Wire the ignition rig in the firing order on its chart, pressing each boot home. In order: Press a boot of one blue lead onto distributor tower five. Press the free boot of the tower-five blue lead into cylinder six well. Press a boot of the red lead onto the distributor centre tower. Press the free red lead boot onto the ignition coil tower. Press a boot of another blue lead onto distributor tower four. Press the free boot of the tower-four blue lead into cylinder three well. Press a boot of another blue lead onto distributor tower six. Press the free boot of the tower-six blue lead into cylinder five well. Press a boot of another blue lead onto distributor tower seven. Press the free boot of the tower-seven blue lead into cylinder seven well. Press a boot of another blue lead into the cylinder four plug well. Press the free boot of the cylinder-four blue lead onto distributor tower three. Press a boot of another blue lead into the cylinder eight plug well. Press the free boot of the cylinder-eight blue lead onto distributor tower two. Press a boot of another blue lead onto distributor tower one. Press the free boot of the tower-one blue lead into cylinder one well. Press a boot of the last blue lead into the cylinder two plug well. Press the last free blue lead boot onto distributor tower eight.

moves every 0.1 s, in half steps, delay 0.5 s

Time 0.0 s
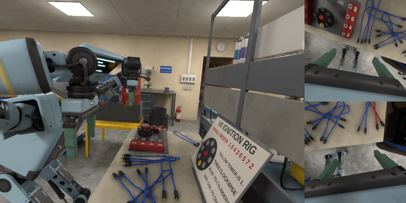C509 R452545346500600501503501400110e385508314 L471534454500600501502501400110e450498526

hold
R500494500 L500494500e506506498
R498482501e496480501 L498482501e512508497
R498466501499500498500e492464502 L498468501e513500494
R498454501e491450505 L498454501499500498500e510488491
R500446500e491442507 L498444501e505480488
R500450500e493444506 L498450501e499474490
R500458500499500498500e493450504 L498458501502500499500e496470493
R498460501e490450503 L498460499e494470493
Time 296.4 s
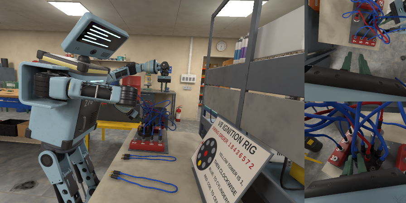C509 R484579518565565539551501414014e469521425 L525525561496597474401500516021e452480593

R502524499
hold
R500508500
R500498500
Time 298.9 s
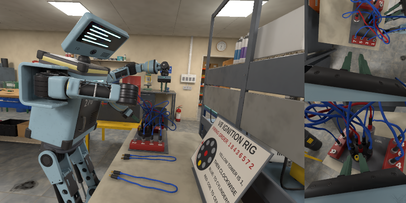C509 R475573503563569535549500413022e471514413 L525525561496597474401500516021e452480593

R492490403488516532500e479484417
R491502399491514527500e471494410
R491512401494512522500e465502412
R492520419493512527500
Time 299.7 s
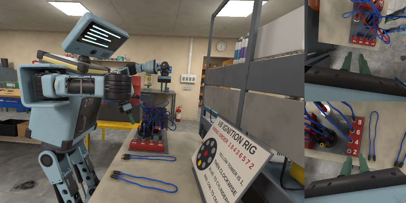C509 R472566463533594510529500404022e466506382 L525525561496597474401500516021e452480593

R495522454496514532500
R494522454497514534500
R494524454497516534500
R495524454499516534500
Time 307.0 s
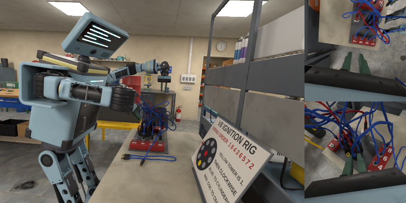C509 R478565497552572546568499427014e470519397 L525525560496597474401500516021e452480593

R502508501
hold
hold
hold
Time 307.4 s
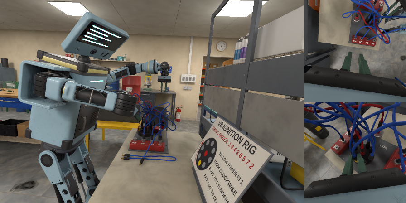C509 R479574509552569550570499429014e469527407 L525525561496597474401500516021e452480593

hold
hold
hold
hold
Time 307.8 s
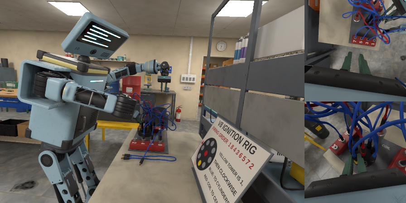C509 R480577511551569551571499429014e469529408 L525525561496597474401500516021e452480593

hold
hold
hold
hold
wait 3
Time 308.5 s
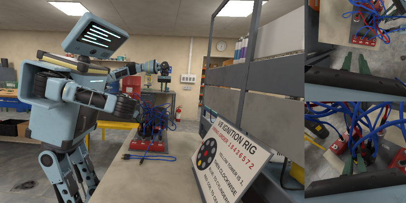C509 R480577510552569551571499429014e469529408 L525525561496597474401500516021e452480593

hold
hold
hold
hold
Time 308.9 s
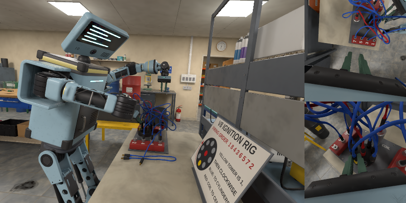C509 R480577510552569551571499429014e469529408 L525525561496597474401500516021e452480593

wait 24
R499508502
R499518502
R498520501
R498518501e501504504
R500518500e501502504
R502520499498500501500e499510502
R502522499e496514501
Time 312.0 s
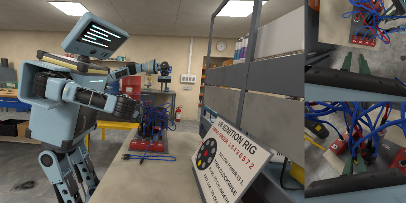C509 R480578511552569551571499429014e469530408 L525525561496597474401500516021e452480593

R502526499e497514503
Re497510503
hold
R502506499
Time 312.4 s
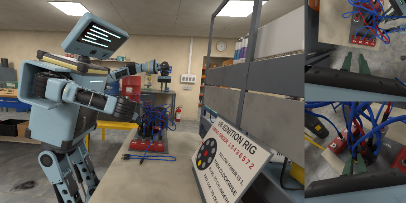C509 R480582511552569551571499429014e469531408 L524525560496597474401500516021e452480593

R502498499
R500496500
hold
hold
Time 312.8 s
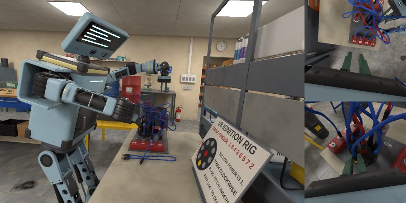C509 R480583511552568551571499429014e468533408 L524525560496597474401500516021e452480593

hold
R500496500499500498510
R500496500499500498508
R499498498
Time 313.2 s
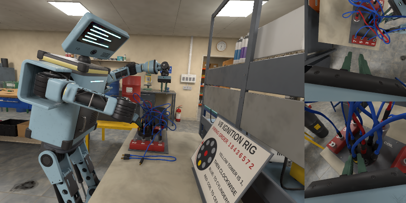C509 R480583511551570550570499429013e468533408 L525525561496597474401500516021e452480593

hold
R497500497
R488484487
R476466473
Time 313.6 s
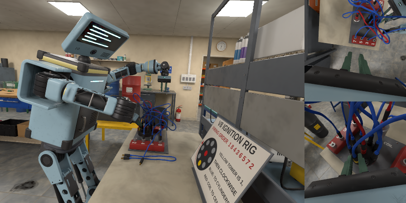C509 R480583511552569550570499429023e468532409 L525525561496597474401500516021e452480593

R472458460e505474465
R475460449501500502500e502468454
R483462432492496510500e499452436
R490464418484490517500e495436422
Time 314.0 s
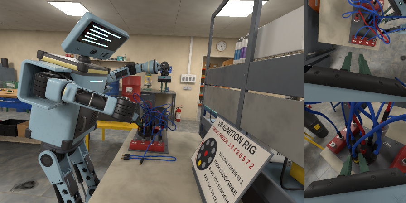C509 R479582510552570550570498429021e468532408 L525525561496597474401500516021e452480593

R496468410479486520500e490428418
R499472407475484523500e482428420
R503480406475484523500e475436424
R507490407477484521500e470448429
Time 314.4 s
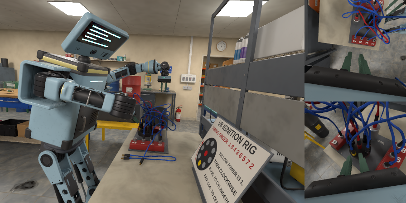C509 R474573500550571550571499429021e469527401 L525525561496597474401500516021e452480593

R513506413476486519500
R518518424478490518500
R518524445474490520500
R515522463472488518500
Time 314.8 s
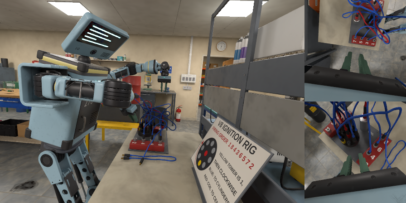C509 R474567480534585541578499437021e467512383 L525525561496597474401500516021e452480593

R513522472469486517500
R513524473469486517500
R513526473469488517500
R513524473469488517500
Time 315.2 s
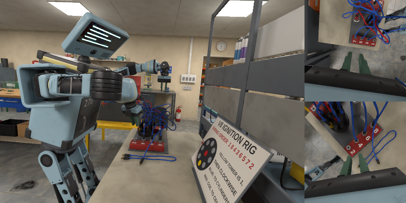C509 R477569462518594528584500445021e461505371 L525525560496597474401500516021e452480593

R513524473469488515500
R514526475469488515500
R514526475468488513500e516500552
R513524473468488511500
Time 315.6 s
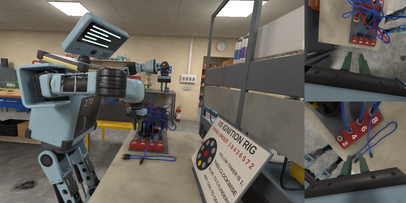C509 R480575455502600504589500455021e465503378 L525525561496597474401500516021e452480593

R513524473468488511500
R513526473468486511500
R513526473467486509500
R514528475469488509500
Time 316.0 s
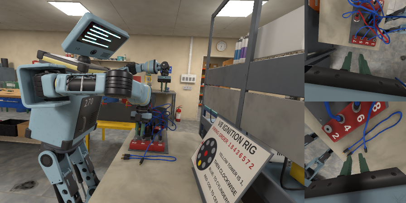C509 R483580450493598483593501463021e467504386 L525525561496597474401500516021e452480593

R514542475475492507500
R514556475482494503500
R510558483e500534521
R504550493e497526513
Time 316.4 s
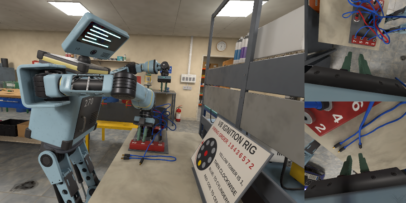C509 R487585444488590458596500473021e470506397 L525525561496597474401500516021e452480593

R501528498
R498512501
R500500500500500500500
R500500500
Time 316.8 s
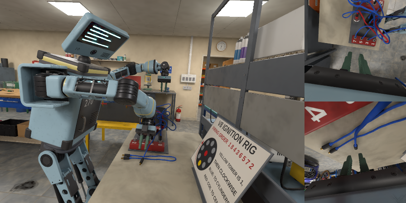C509 R489595438487581443598500478021e471513406 L525525561496597474401500516021e452480593

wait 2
R500504494508502498500
R499506490513504496500
R499506490517504495500
R499506490519506495500
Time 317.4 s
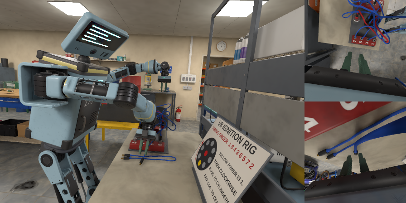C509 R490601438488581443598500479021e471517408 L525525561496597474401500516021e452480593

R499506490519506495500
R499506490519506495500
R502506491517506495500
R500506492515504496500
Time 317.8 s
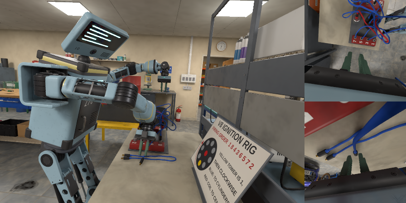C509 R490601437488585449597500477021e471516404 L525525561496597474401500516021e452480593

R498508494513504496500
R500508494512504497500
R501516498
R501522502502500499500
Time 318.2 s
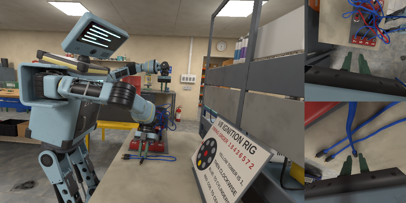C509 R489603435490592462596500472021e469516393 L525525561496597474401500516021e452480593

R501514502
hold
R500500500
R500500500500500500479
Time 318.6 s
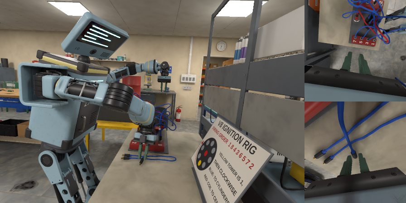C509 R490605433491595472595500469021e467516386 L525525561496597474401500516021e452480593

hold
hold
hold
hold
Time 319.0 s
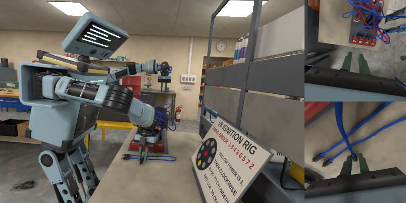C509 R490607434491596472595500469021e467518386 L525525561496597474401500516021e452480593

hold
R501474502504502499500e499478488
R501446504509502495500e496460476
R500432506511502495500
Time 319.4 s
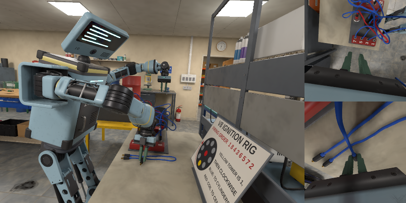C509 R490607434491596472595500469013e467518386 L525525561496597474401500516021e452480593

R498432509512504497500
R499436511515508496500
R499438513521512492500
R499446511525516491500
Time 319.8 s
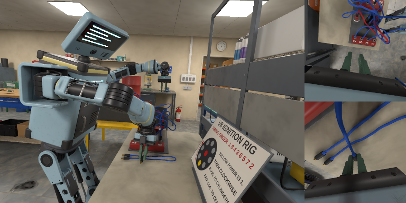C509 R490603434492596474595500469013e467516385 L525525561496597474401500516021e452480593

R499454511526516489500e475480453
R499460513525516487500
R499458513525518487500
R499460513527518486500
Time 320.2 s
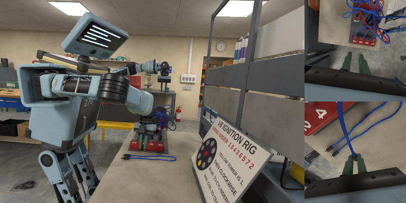C509 R490588436495599485593499464013e465508378 L525525561496597474401500516021e452480593

R501460510527516484500
R499458511524516483500
R499458513522516483500
R500460515517512487500
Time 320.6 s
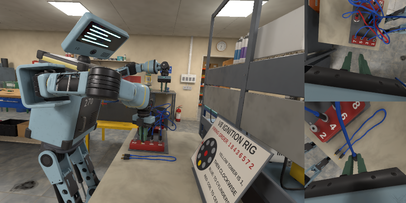C509 R489578439503600504588499453013e459504368 L525525561496597474401500516021e452480593

R499464513514510490500e486486487
R500478506
hold
hold
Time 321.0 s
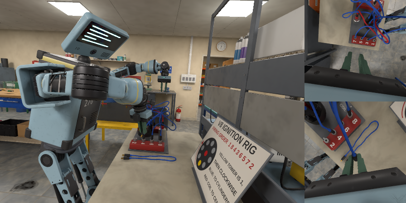C509 R489569441517596522581500442013e453503359 L525525560496597474401500516021e452480593

hold
hold
hold
hold
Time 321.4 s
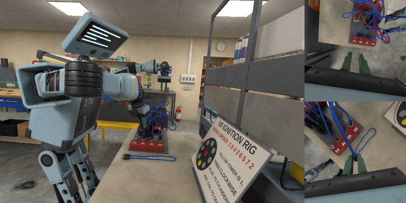C509 R489563443524593529577500437013e449501355 L524525561496597474401500516021e452480593

hold
hold
hold
hold
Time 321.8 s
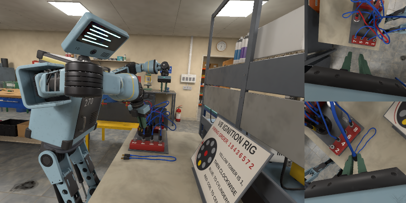C509 R489563443524593529577500437013e450501355 L525525561496597474401500516021e452480593

B497502500
B489509500
R499498502 B479517500
B470524500
R493496506499500498500 B465529500
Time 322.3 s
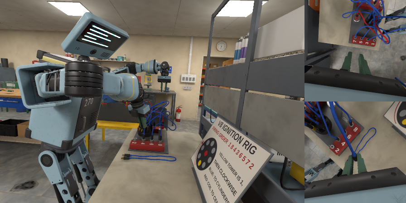C509 R489563443524593529577500437013e450501355 L525525561496597474401500516021e452480593

R497498503 B464530499
B468526499
B474521500
B483514500
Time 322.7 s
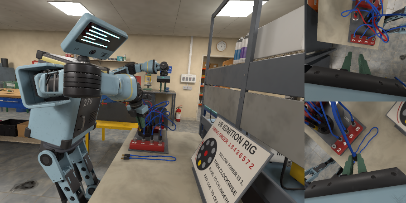C509 R486563446523593529577501437013e445501359 L521525564496597475401500516021e448480597

hold
hold
hold
hold
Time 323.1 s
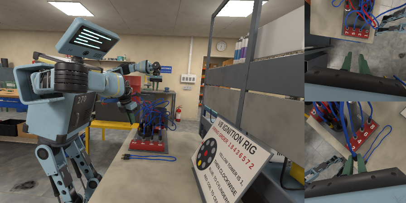C509 R470562462524593529577499437013e431501373 L506525579496597474401500516021e434480611

hold
hold
hold
hold
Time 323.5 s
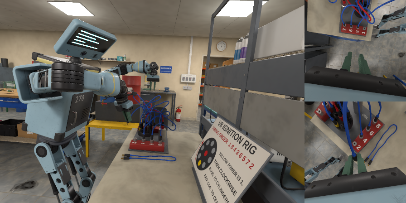C509 R467563465524593529577500437013e427501377 L503525582496597474401500516021e430480615

hold
hold
hold
R494504524505504495500
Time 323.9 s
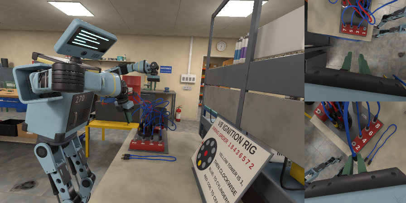C509 R467562465524593529577500437013e427501377 L502525582496597474401500516021e430480615

R491510548511508489500
R491514557517512485500
R491514557520516482500
R489514557521516478500
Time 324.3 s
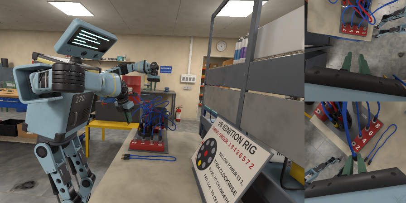C509 R467563465524593529577500437013e427501377 L502525582496597474401500516021e430480615

R487514558521516478500
R489512559521516478500
R494512560518518476500
R497512563518518474500e529564558
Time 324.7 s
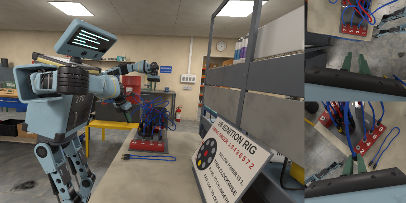C509 R465564473532588534574499432013e430504380 L503525582496597474401500516021e430480615

R498512569516514477500e527564569
R503514580512510484500e529552583
R511516590506506492500e528538594
R520516594503502495500e522526596
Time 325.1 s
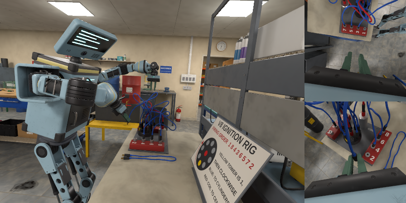C509 R462568486550576542565500424014e435515386 L502525582496597474401500516021e430480615

R526516593503502495500e517520593
R528516592503502497500e512518590
R529514591501502498500e506516588
R534516584501502498500e500516581
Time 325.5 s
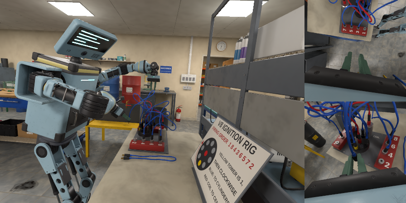C509 R462570502565562544556500417014e441528402 L502525582496597474401500516021e430480615

R537522575501502498500e497514571
R537526558e495512555
R536528542e492510539
R535528530e493510529
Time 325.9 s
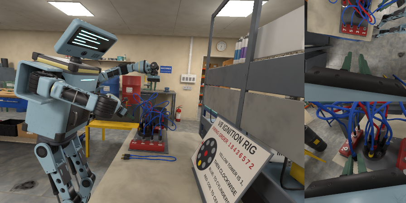C509 R467574523568559544554501416014e445533423 L503525582496597474401500516021e430480615

R533528520e495510520
R521518509
hold
hold
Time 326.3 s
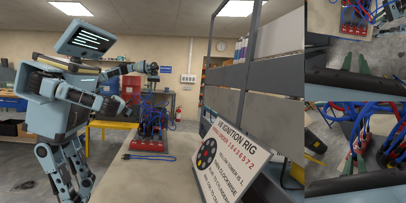C509 R474579540570558543552501415014e444536439 L503525582496597474401500516021e430480615

R499502498
R500502500
hold
hold
